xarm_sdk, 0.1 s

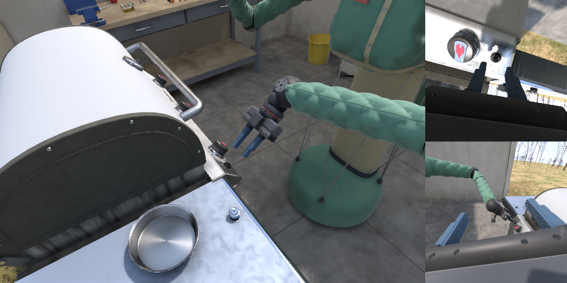R 495 -251 1247, 27 96 -7, 92 -23 32, 110. L 746 100 920, 77 0 -64, -5 100 -6, 35. Camera 1035 540 1456, -30 -66 -69, -87 49 -9
right.set_servo_cartesian([495.1, -251.4, 1246.6, 102.1, -70.7, 153.1])
right.set_gripper_position(850)
left.set_servo_cartesian([745.9, 100.4, 920.0, -174.2, 50.0, -172.5])
left.set_gripper_position(271)

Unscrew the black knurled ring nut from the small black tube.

right.set_servo_cartesian([495.1, -251.6, 1246.5, 102.2, -70.6, 153.0])
left.set_servo_cartesian([747.3, 99.9, 918.6, -205.6, 44.5, -214.4])
